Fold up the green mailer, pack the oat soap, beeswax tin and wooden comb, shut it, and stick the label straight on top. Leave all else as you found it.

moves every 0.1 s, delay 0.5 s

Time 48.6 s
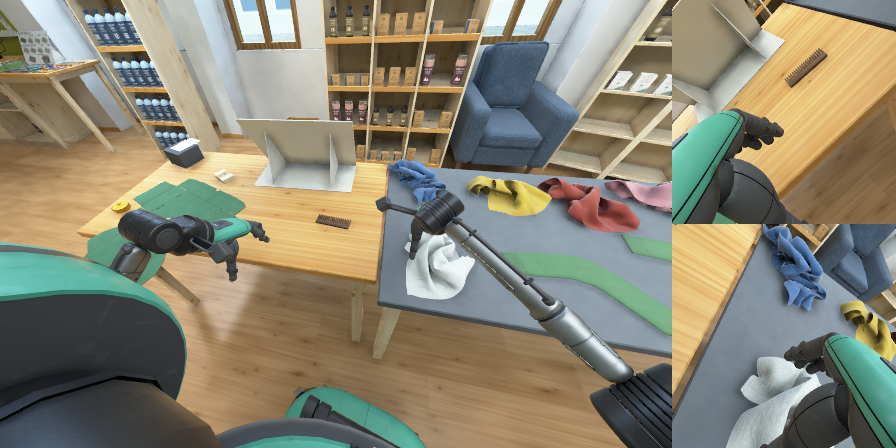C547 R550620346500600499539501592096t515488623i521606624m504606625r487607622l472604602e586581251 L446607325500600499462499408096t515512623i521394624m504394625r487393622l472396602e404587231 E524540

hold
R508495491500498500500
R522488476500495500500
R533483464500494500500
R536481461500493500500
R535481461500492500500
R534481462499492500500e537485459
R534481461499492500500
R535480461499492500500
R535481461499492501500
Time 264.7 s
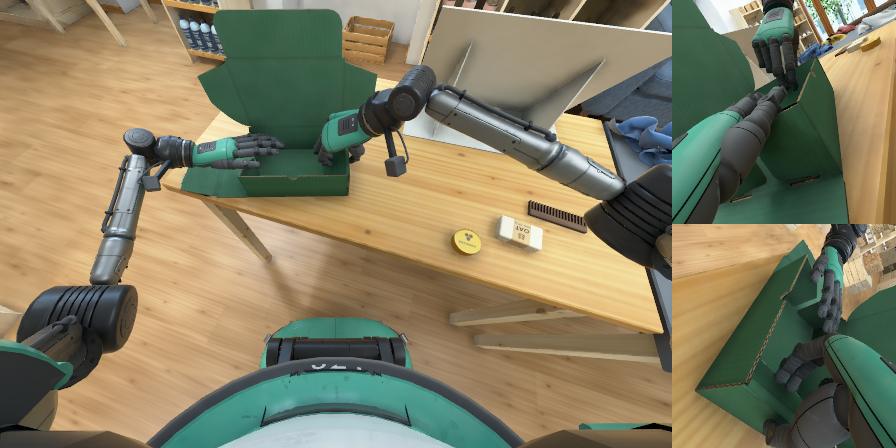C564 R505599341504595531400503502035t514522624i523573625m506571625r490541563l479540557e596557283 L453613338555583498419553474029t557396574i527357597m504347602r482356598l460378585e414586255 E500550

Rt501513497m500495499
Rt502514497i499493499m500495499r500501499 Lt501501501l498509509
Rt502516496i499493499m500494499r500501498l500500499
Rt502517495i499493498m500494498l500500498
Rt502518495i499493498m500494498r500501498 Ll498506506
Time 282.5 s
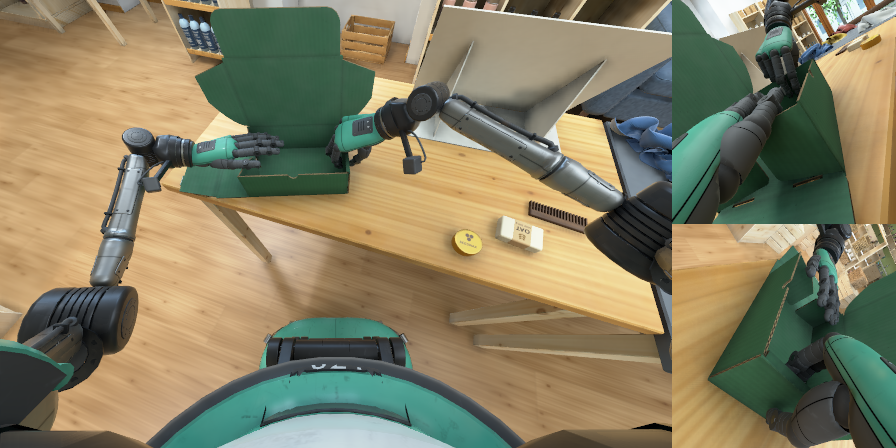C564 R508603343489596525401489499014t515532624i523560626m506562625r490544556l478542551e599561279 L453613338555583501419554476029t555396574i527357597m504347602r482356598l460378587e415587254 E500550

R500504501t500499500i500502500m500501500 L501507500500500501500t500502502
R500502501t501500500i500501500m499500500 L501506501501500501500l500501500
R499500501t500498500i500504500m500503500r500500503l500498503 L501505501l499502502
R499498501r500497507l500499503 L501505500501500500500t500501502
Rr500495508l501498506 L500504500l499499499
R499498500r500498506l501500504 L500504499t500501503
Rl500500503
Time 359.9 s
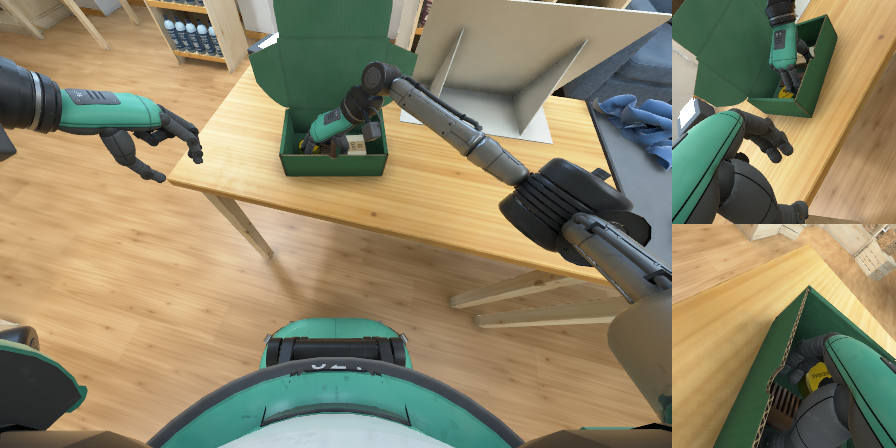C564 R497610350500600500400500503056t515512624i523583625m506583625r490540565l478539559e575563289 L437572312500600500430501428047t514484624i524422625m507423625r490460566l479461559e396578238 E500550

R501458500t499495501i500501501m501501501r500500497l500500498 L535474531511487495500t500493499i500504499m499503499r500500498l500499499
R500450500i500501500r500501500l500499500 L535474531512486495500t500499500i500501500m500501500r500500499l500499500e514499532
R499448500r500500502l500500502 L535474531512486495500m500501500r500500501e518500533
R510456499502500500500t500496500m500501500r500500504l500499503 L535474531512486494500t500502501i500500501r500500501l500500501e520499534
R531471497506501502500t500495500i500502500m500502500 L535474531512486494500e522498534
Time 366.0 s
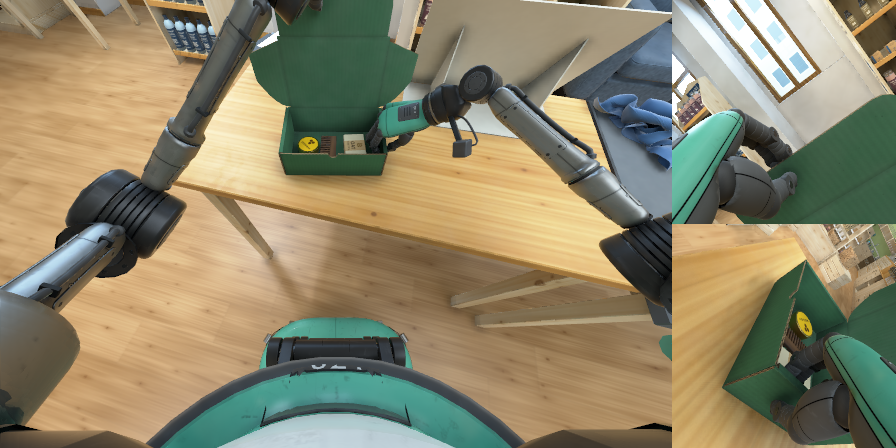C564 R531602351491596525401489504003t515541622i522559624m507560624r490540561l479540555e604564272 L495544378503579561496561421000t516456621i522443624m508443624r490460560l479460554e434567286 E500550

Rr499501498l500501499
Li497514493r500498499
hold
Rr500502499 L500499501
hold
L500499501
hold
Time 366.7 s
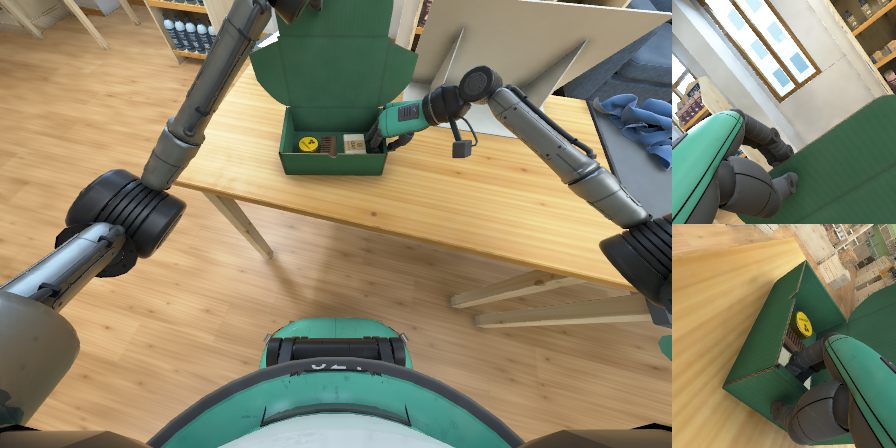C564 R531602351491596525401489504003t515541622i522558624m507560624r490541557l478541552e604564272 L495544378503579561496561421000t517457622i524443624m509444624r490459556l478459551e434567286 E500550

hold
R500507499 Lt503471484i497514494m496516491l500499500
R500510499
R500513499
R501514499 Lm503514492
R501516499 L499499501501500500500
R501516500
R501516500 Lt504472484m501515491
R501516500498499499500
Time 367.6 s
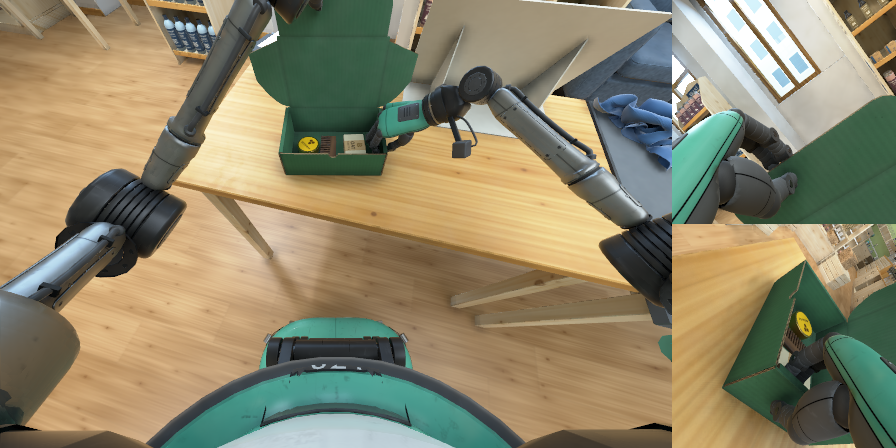C564 R531603352490596526401489504003t515541622i522558624m507560624r490543556l478542551e604564272 L495544378503579561496561421000t515457622i522443624m501445624r490457556l478458551e434567286 E500550

hold
hold
L500502490508500500500t501472484m496516490
R500517499 L500505479516500499500
L500508477520500499500
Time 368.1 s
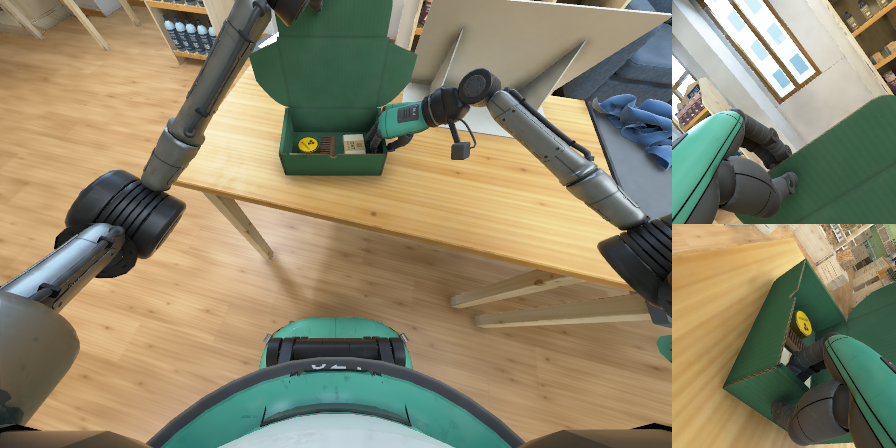C564 R531603352490596526401488504003t514541622i522558624m507560624r490543556l478542551e603564272 L495544378503579561496561421000t516456622i522443624m506444624r490457556l478458551e434567287 E500550

L500509484520500499500e484522475
R501517500 L500513491520500499500e486519476
R501518500 L500518496520500499500e490519476
L500526500520500499500e495521475
L500534504519499499500t503475486i499517493e499520476
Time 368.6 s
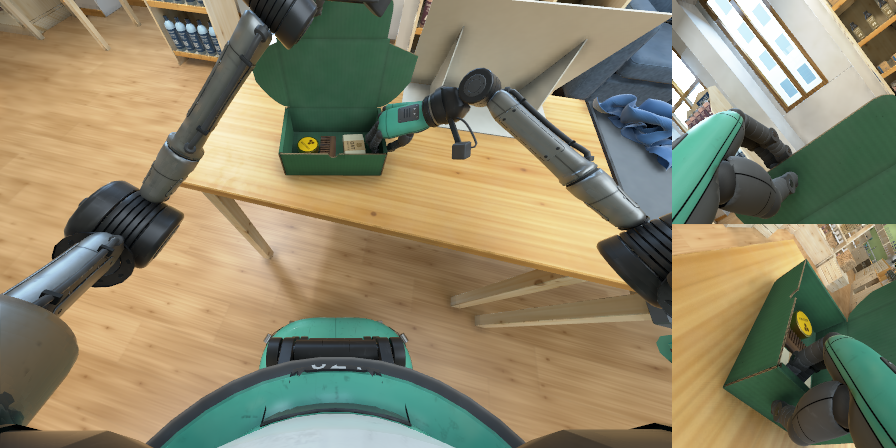C564 R531603352489596526401488503003t514541622i522558624m507560624r490543556l478542551e603564272 L495545374503572569496569428000t516456622i522443624m505444624r490457556l478458551e431571283 E500550

L500541508517499499500
L500543512514500499500t502481490i498519492m501521488
R501519500 L500544513511500500500
L500538512508500500500t501477488i497517493m501520489
L501519506502500500500t501474485i497514494m498519489
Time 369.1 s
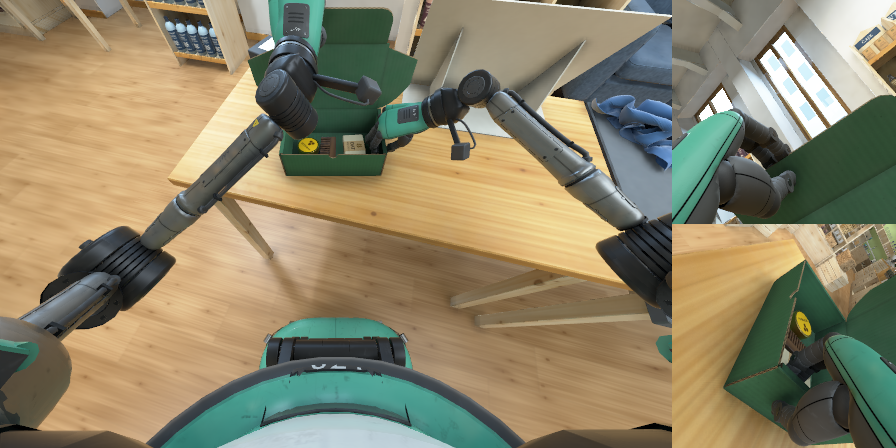C564 R531603353489596526401488503003t514541622i522558624m507560624r490543556l478542551e603565273 L495548369505543590498590457000t515454620i522441625m504442624r490457556l478458551e425581271 E500550

L501500500496500500500
L501489495492500500500t503471483i497512495m499518490
L501485494491500500500
L501483494491500501500
L501484494491500501500
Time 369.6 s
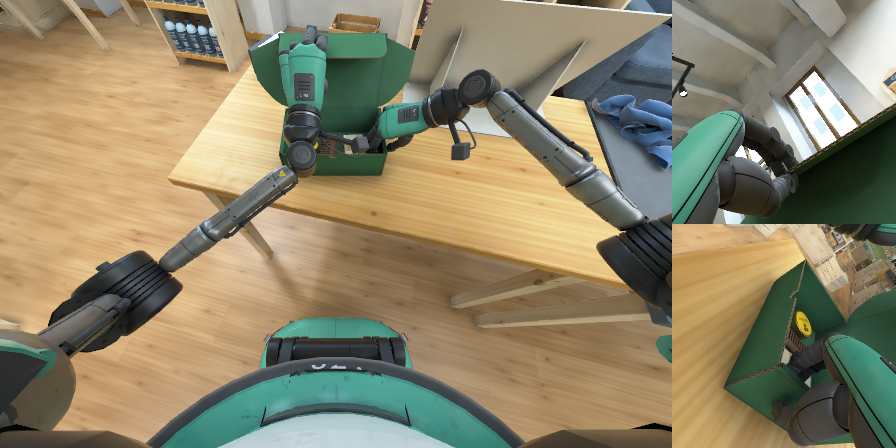C564 R531603352489596526401488503003t514541622i522558624m507560624r490543556l478542551e603565272 L495562371505518598499598482000t516458623i524444624m506442624r490457556l478458551e427586265 E500550

L501490497t502474485i498514494
hold
hold
L501502503
Lt502475486m495518489
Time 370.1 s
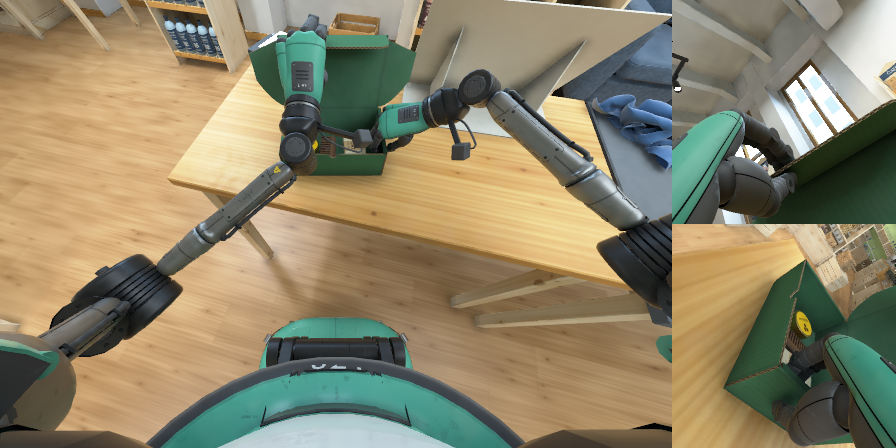C564 R531603352489596526401488503003t514541622i522558624m507560624r490543556l478542551e604565272 L495556368505526596499597474000t516456622i523443624m509444623r490457556l478458551e427587264 E500550

Lt501487494i498507497m497510495
Lt501500500i500501500m501500500
Lt500501500i500499500m502499500
Lt500501500i500498500m501498500
Lt500501500i500498500
Lt500501500i500498500m500499500
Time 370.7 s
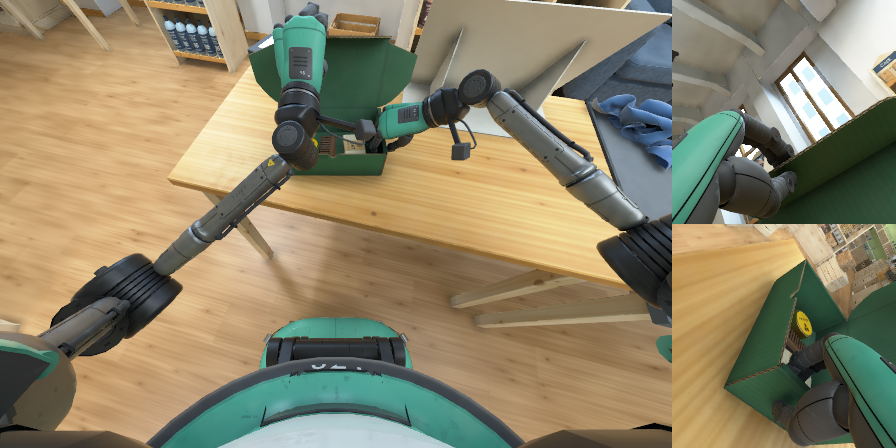C564 R531603352489596526401488503003t514541622i522558624m507560624r490543556l478542551e604565272 L495553366504531595498595469000t516455621i524443624m509444624r490457556l478458551e427587264 E500550

hold
Lm500499500
R501517500t505526487i499485494m498485493l500500499 Lt500507501i500496500m500496500r500501502l500501501
R501513500t505524489i499487495m498487494 Lt500510501i500495500m498495500r500502504l500502504
R501510500t502513495i499493498m500493497 L500497493498500500500t500511502i500494501m499495501r500501503l500501503e494499499
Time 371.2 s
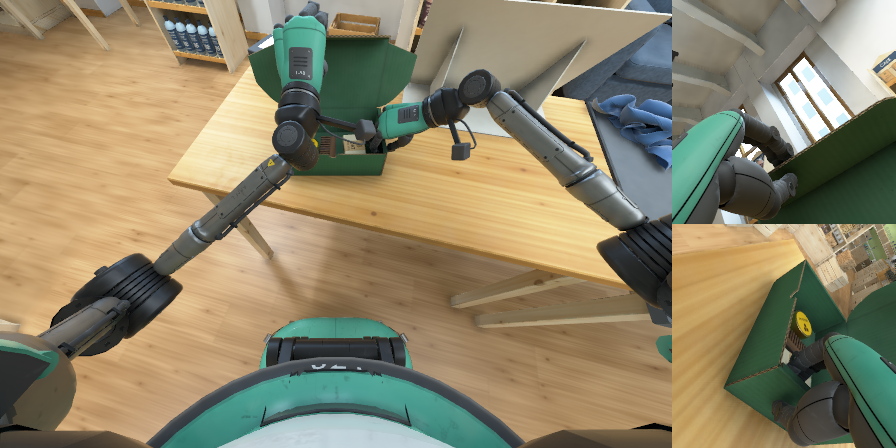C564 R531603352489596526401488503003t514541622i522559624m507560624r490543556l478542551e603565272 L495553366504531595498595469002t515458622i524440625m510441624r490457556l478458551e427587264 E500550

R501507500t500501500i499500500m501499500l500500501 L500489475497500500500t500511502i500494501m498494501r500503504l501502505e490500494
R501505500t500499500i499501500m501500500 L492484469493501500500m498496501r500501505l501501504
Rt500499500i499501500m500501500 L480487480487502501500t500505501l500500503
R500503500t501499500i500502500m500502500 L469490495483503502500i499500500r500499503l500500502
Rt501498500i500502500m500502500 L465493501481503502500r500500502l500500502
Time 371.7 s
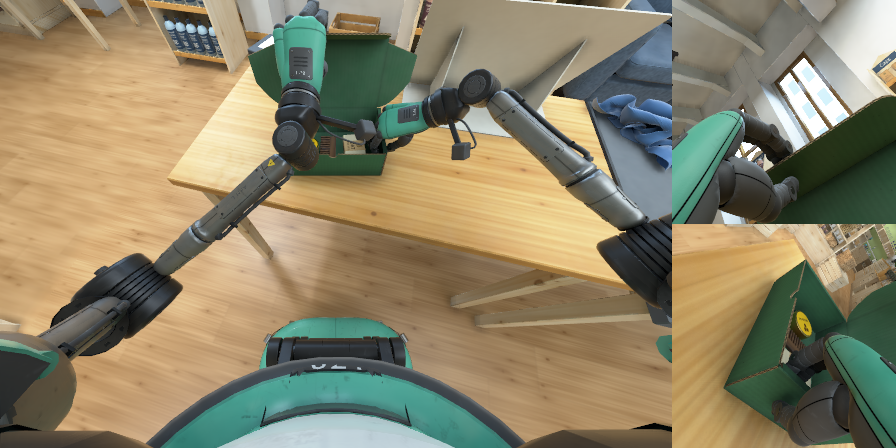C564 R531603352490596526401488503003t513541622i523559624m505560624r490543556l478542551e603564272 L495553366504531595498595469014t515465623i524436625m509436624r490458558l478459553e426587264 E500550

R500492498t501487501i501510500m500509500r500498504l501498502 L465494503481503502500t500501500r500500502l501501502e467474506
R501471493499500499500t501480501i501512500m500511500l501499503 L466496504481503502500e468472507
R501454491499501499500t501484501i501509500m500508500r500498508l501498505 L466497506482502499500
R502451491498501499500t501492501r500500504l501499504 L468499507483501494500
R504461496496505502500m500501501r500500504l500500503 L470501510485500490500
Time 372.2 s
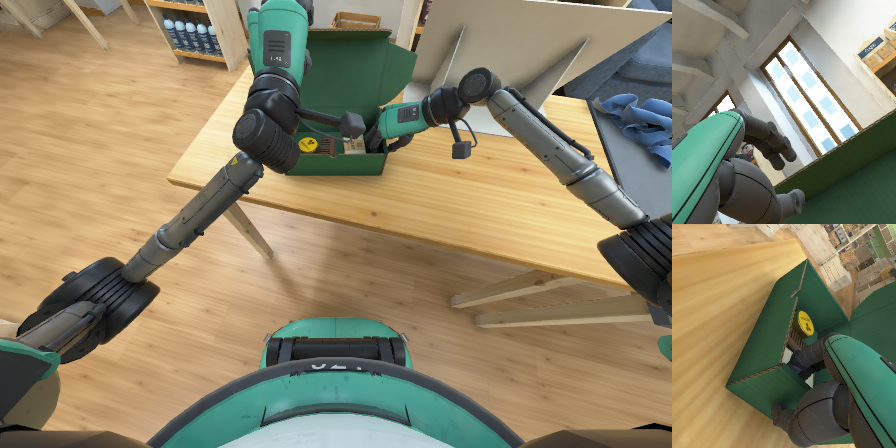C564 R531603351490596525401489503008t513539622i522561625m507562625r490543556l478542551e603564271 L488548356506546589496589455028t515474625i524431626m507432625r490460564l478460558e418584261 E500550

R506474503494510506500r500500502l500500502 L473504514487499487500
R508485508493514508500r500500502l500500502 L474506516488498485500
R509489510492516509500 L474506517488498484500
R510491510493517510500r500499501 L474505516489498484500
R509492510493516510500r500499501l501500501 L476505515489498485500
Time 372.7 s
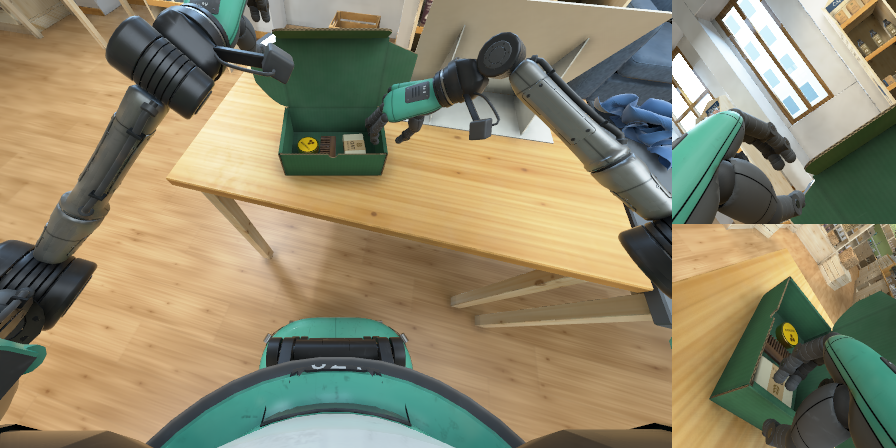C564 R531589348492597524401490504037t515521623i523573625m507573625r490541563l478539556e606559272 L471547358510570570495571430028t515475625i523432626m507432625r490460566l479461560e404572263 E500550

R509492510493516510500 L479506514489497485500t500501500i500499500m499499500e498495502
R509491511492516509500 L483507513488497485500
R510491511493517509500 L486508511488498485500t500502500i500498500m500498500
R510492510493516509500 L490508509489498485500
R510492509493516509500e506496495 L492507509489497485500i500498500m500498500
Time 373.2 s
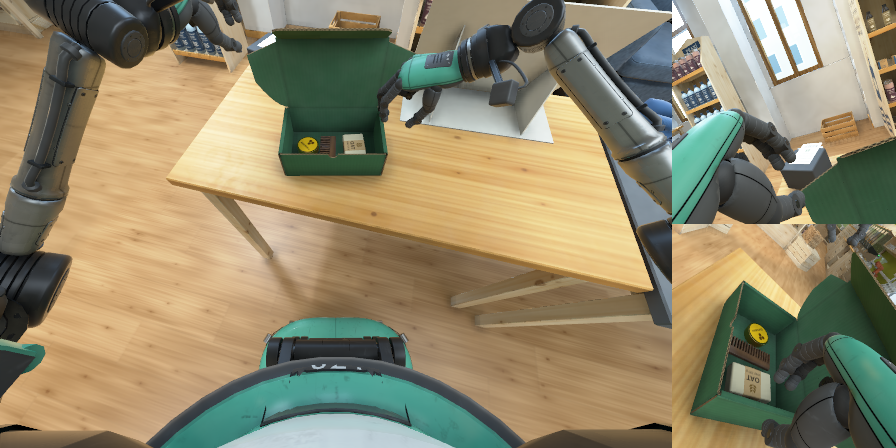C564 R535579351483597515406480529037t515521624i523573625m507573626r490541565l478539559e608558271 L458550365528579554512553416028t515475625i523432626m507432625r490460566l479461560e401570262 E500550

R510491510493516510500 L493507508488497485500t500501500
R509491510493516510500 L492508508488498485500t500502500i500498500m500498500
R509492510493516509500 L492509508489498485500m500499500
R509492510493517509500t500502500m500498499 L494506507491498488500t500501500
R509491509493517509500t501506499i500498500m500496499r500500499l500500499 L497503503
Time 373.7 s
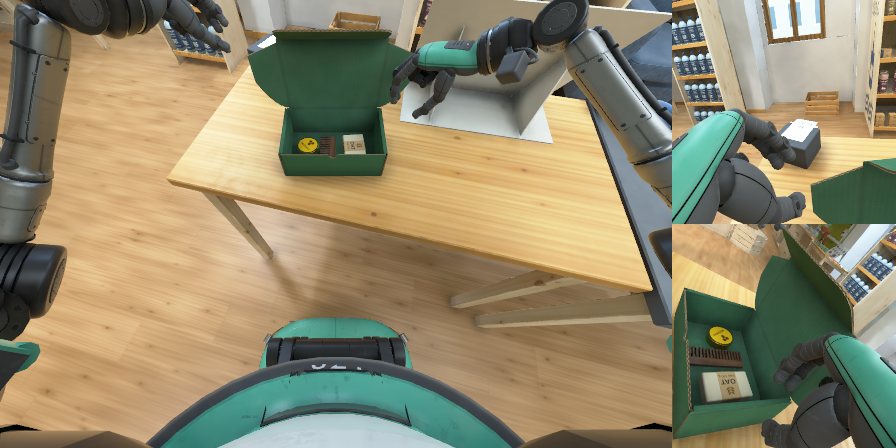C564 R539575356471595509423471556037t515521624i523573625m507573626r490540566l479539560e610558269 L451553371547579540527530409031t515477625i523430626m506430625r490460566l479461560e401568264 E500550

R509492509493516509500t500501500i500501500m500499499r500500501l500499500
R509491509493516510500t500499500i500500501m500501500 L500500499500500500500
R510491509493516510500r500500501l500500501
R510491509493516509500
R509492509493516509500
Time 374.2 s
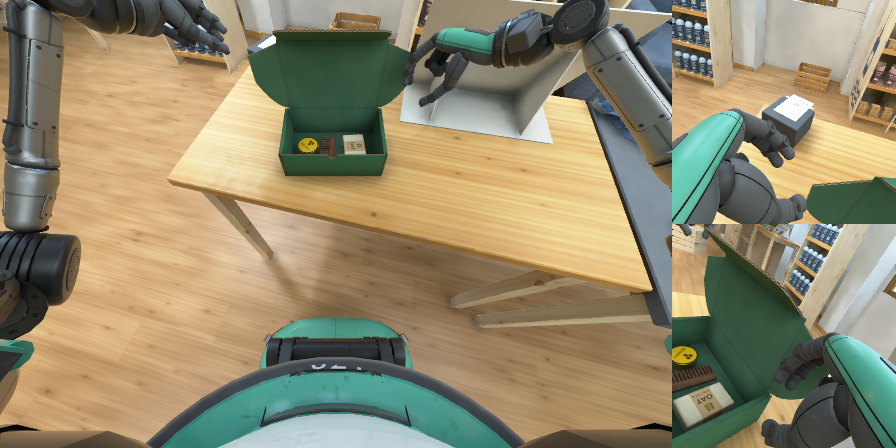C564 R543570362458590507447469579037t515521624i523573625m507573625r490540566l479539560e613556267 L448557374565571528535504407035t515478625i523428626m506428625r490460566l479461560e404569268 E500550

R508492509493516509500
R509491509492516509500
R509491509492517509500
R509491509493517510500
R509492509493516510500e501496501
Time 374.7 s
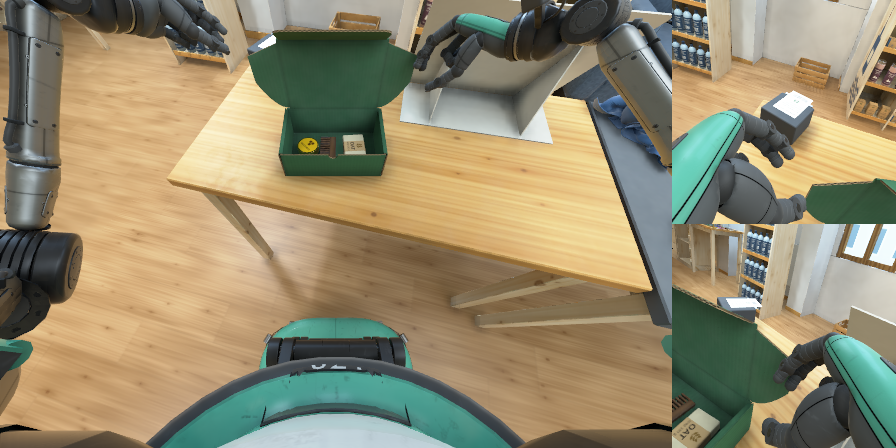C564 R548566367445583510480475595036t515522624i523572626m507572625r490540566l479539560e614555265 L448557374566570527536502407035t515478625i523428626m506428625r490460566l479461560e404569268 E500550

R509492509493516509500
R509491509493516509500
R506493507494513507500
R503496504497507504500
hold
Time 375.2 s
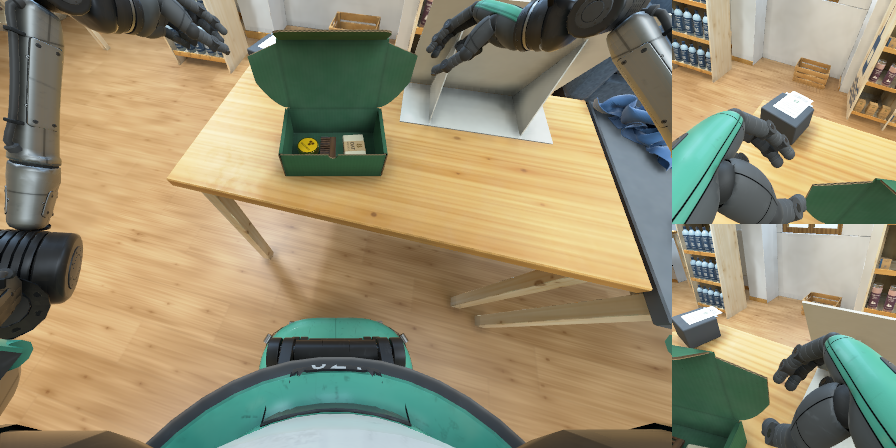C564 R552561371436575516508486599036t515521624i523572626m507573625r490540566l479539560e614554265 L448557374566570527536502407035t515478625i523428626m506428625r490460566l479461560e404569268 E500550

hold
hold
hold
hold
L499500499
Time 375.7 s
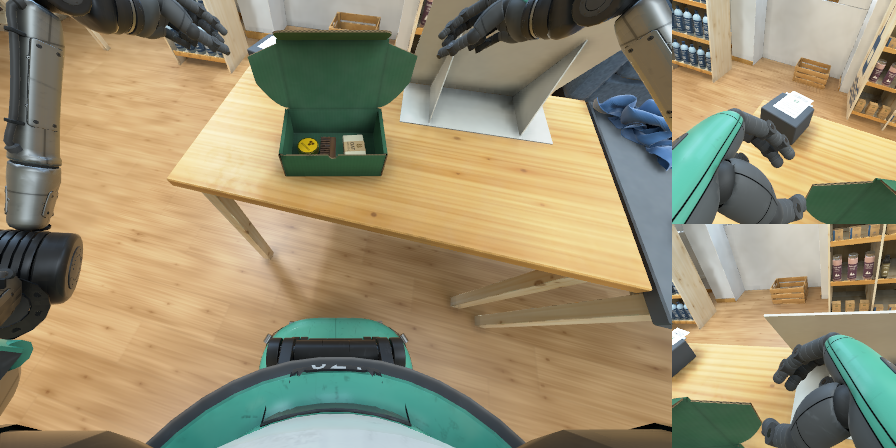C564 R555558376431569524531498595036t515521624i523572626m507573625r490540566l479539560e614553267 L448557374566570527536502407035t515478625i523428626m506428625r490460566l479461560e404569268 E500550

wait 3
R492504501499499500500t500501500i500497499 L507505502500501500500t500499500i500502500m500501500
R484509503499498499500t500506500i500495499m500498500r500500498l500500499 L513511503t500497500i500503500m500502500
R479512505499498499500t500500501i500498499m500500501r500500499 L517515504499502500500t500494499i500503499m500503499
R480512505499498499500t500506499i500497499m500497499r500500499 L516514505499502500500t500498500i500503500m500502500
R480512504499498499500t500501500i500499500m500499500r500500501 L516513505499502500500t500496499i500503499m500502499
R480512504499497499500t500502500i500500501 L516514504499502500500t501492498i500505499m500504499r500500498l500500498
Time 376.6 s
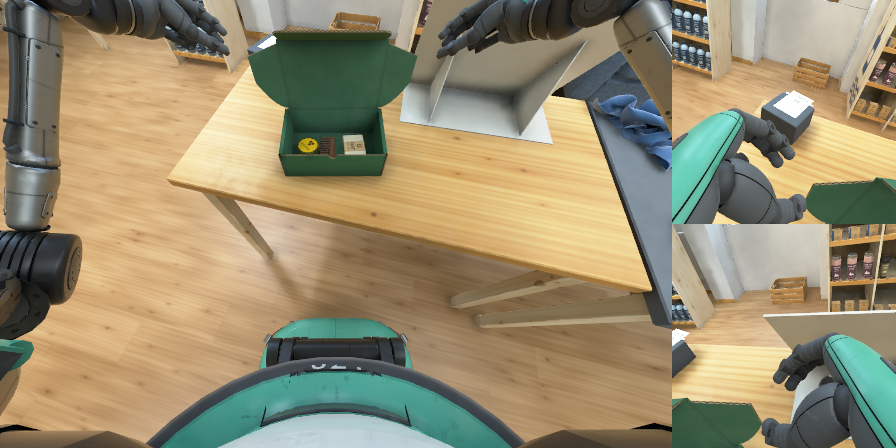C564 R555558376431569524531498595036t515521624i523572626m507573625r490540566l479539560e614553267 L447558374566570527536502407035t515478625i523428626m506428625r490460566l479461560e404569268 E500550

R480511505t501507499i500498500m499497500r500500499l501500499 L517514504499502500500t501500500i500501500m500501500r500500501l500499500
R481511505499498499500t500501500i500499500m500496500r500500501l500500501 L515513504499502500500t501494499i500503500m500503500r500500499l500500499
R488507503t500506498i500497499r500500499l501500500 L510508502t499504501i500499501m500500501r500500501l500500501
R495503500500499500500t499497501i500500501m500499501r500500501l500500501 Lt500497500i500501500m500502500
R500500499t500502500i500499500m500499500 Lt499504501i500498500m500499500
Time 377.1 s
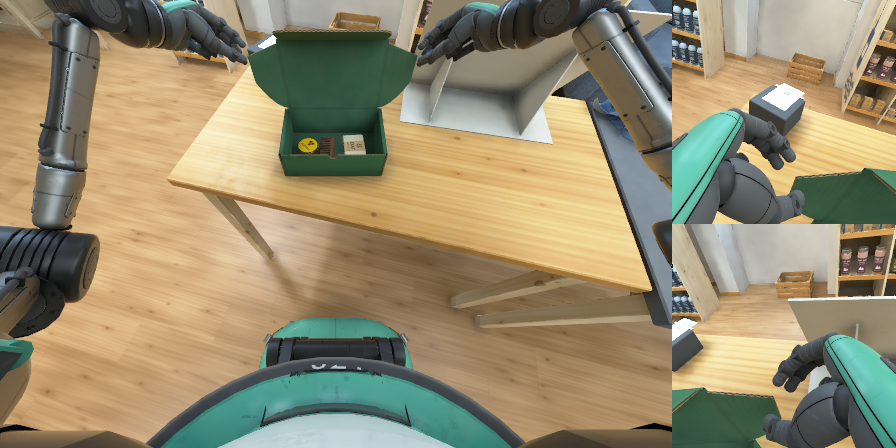C564 R546564377432570520528500596028t515526624i523568625m507570625r490540565l478539559e609556271 L455564376567571524533501405028t515474624i523432625m506431625r490460566l479461560e408571269 E500550

Rt501508498i500496499m500496498r500500497l500500498 Lt500500501i500502500m500502500
Rt500501501i500497500m500497500r500501500l501500500 L500500500t500499500i500501500m500501500
Rt500504499i500497499m500497499r500500499l500500499 Lt501491498i500505499m500504499r500500498l500500499
Rt499495502i500501501m500501501r500500502l500500501 Lt500499500i501500500m500500501r500500501l501500500
Rt500502500i500499500m500499500r500500501 Lt500494498i500503499m500503499r500500499l501500499
